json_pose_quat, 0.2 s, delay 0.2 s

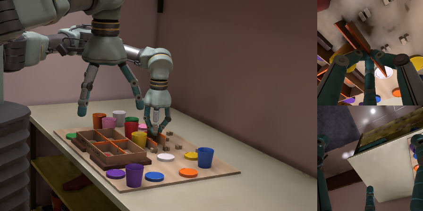R 449 57 311, 0 0 -100, 0 100 0, 142, tips 0 -82 147, 71 41 147, -71 41 147. L 317 642 72, 0 0 -100, 63 78 0, 0, tips 0 9 146, 6 -5 145, -5 -4 146. Base. Camera 1019 -914 598, -40 88 -25, 90 42 6
{"right": {"position": [0.449, 0.057, 0.311], "rotation": [0.002, -0.001, -1.000, 0.001], "gripper": 0.142, "thumb": [0.000, -0.082, 0.147], "index": [0.071, 0.041, 0.147], "middle": [-0.071, 0.041, 0.147]}, "left": {"position": [0.317, 0.642, 0.072], "rotation": [0.002, -0.334, -0.943, -0.002], "gripper": 0.000, "thumb": [0.000, 0.009, 0.146], "index": [0.006, -0.005, 0.145], "middle": [-0.005, -0.004, 0.146]}, "base": [0.000, 0.000, 0.000]}

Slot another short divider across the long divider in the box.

{"right": {"rotation": [0.001, -0.001, -1.000, 0.000]}, "left": {"position": [0.298, 0.587, 0.124], "rotation": [0.010, -0.560, -0.829, -0.007], "gripper": 0.016, "thumb": [0.000, -0.011, 0.134], "index": [-0.016, 0.009, 0.127], "middle": [0.016, 0.010, 0.128]}}
